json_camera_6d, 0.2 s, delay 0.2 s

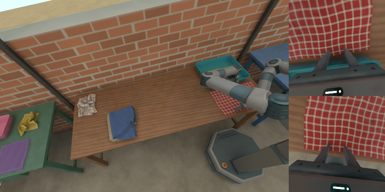R 861 113 1225, 7 37 93, 97 -25 3, 58. L 806 -77 1359, 12 58 80, -97 25 -3, 58. Base. Camera 1198, -11 -55 -83
{"right": {"position": [0.861, 0.113, 1.225], "rotation": [-0.245, -0.894, 0.376, 0.967, -0.252, 0.032], "gripper": 0.058}, "left": {"position": [0.806, -0.077, 1.359], "rotation": [0.220, 0.774, -0.594, -0.968, 0.248, -0.035], "gripper": 0.058}, "base": [0.000, 0.000, 0.000]}

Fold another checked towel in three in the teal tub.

{"right": {"position": [0.863, 0.122, 1.239], "rotation": [-0.245, -0.893, 0.377, 0.967, -0.250, 0.035], "gripper": 0.058}, "left": {"position": [0.807, -0.068, 1.373], "rotation": [0.220, 0.775, -0.592, -0.968, 0.249, -0.034], "gripper": 0.058}, "base": [0.000, 0.000, 0.000]}
